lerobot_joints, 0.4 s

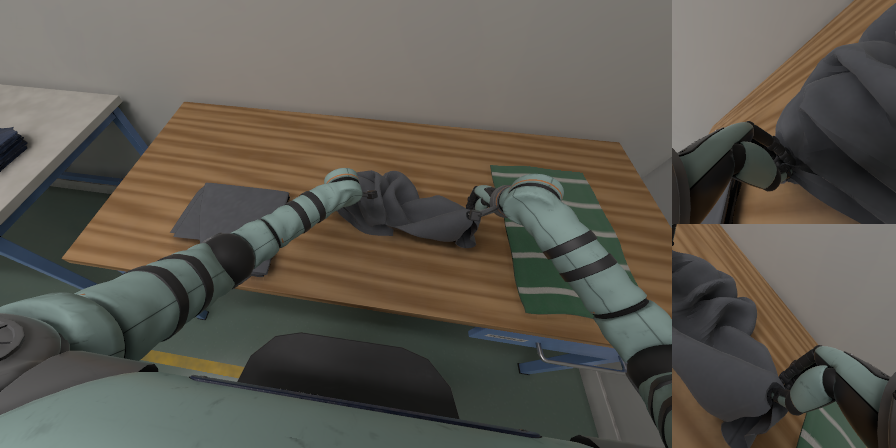R joints 24 41 -25 99 52 -80 53, 509 -264 925, 0 0 -100, 100 8 0, 0, tips 13 36 103, 16 49 105, 3 48 105. L joints 44 5 -39 55 20 -84 97, 567 83 836, 0 0 -100, -90 -44 0, 0, tips 9 -39 101, 18 -45 104, 3 -49 105. Torso joints 356. Base. Head 8 55. Camera 80 9 1474, 54 8 -84, 14 -99 -1
{"right_j1.pos": 24.2, "right_j2.pos": 41.4, "right_j3.pos": -25.2, "right_j4.pos": 99.4, "right_j5.pos": 52.0, "right_j6.pos": -79.6, "right_j7.pos": 53.1, "right_grip.pos": 0, "right_thumb_x.pos": 13.3, "right_thumb_y.pos": 35.7, "right_thumb_z.pos": 102.7, "right_index_x.pos": 16.2, "right_index_y.pos": 48.7, "right_index_z.pos": 105.3, "right_middle_x.pos": 3.2, "right_middle_y.pos": 48.3, "right_middle_z.pos": 104.6, "left_j1.pos": 43.8, "left_j2.pos": 5.2, "left_j3.pos": -39.1, "left_j4.pos": 55.2, "left_j5.pos": 19.7, "left_j6.pos": -83.9, "left_j7.pos": 97.4, "left_grip.pos": 0, "left_thumb_x.pos": 8.8, "left_thumb_y.pos": -38.8, "left_thumb_z.pos": 101.3, "left_index_x.pos": 17.6, "left_index_y.pos": -44.8, "left_index_z.pos": 104.1, "left_middle_x.pos": 2.6, "left_middle_y.pos": -48.7, "left_middle_z.pos": 105.1, "t1.pos": 356.2, "forward.pos": 0.0, "left.pos": 0.0, "turn_left.pos": 0.0, "pan.pos": 8.0, "tilt.pos": 55.1}

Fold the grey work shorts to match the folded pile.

{"right_j1.pos": 24.6, "right_j2.pos": 41.8, "right_j3.pos": -24.8, "right_j4.pos": 100.6, "right_j5.pos": 53.0, "right_j6.pos": -81.5, "right_j7.pos": 54.5, "right_grip.pos": 0, "right_thumb_x.pos": 16.7, "right_thumb_y.pos": 60.5, "right_thumb_z.pos": 89.3, "right_index_x.pos": 16.7, "right_index_y.pos": 27.6, "right_index_z.pos": 95.1, "right_middle_x.pos": 3.9, "right_middle_y.pos": 39.0, "right_middle_z.pos": 100.1, "left_j1.pos": 39.9, "left_j2.pos": 10.2, "left_j3.pos": -36.8, "left_j4.pos": 69.4, "left_j5.pos": 24.3, "left_j6.pos": -89.9, "left_j7.pos": 90.9, "left_grip.pos": 0, "left_thumb_x.pos": 15.8, "left_thumb_y.pos": -61.7, "left_thumb_z.pos": 88.3, "left_index_x.pos": 16.4, "left_index_y.pos": -28.7, "left_index_z.pos": 95.9, "left_middle_x.pos": 4.0, "left_middle_y.pos": -38.0, "left_middle_z.pos": 100.5, "t1.pos": 356.3, "forward.pos": 0.0, "left.pos": 0.1, "turn_left.pos": 0.0, "pan.pos": 8.1, "tilt.pos": 55.1}
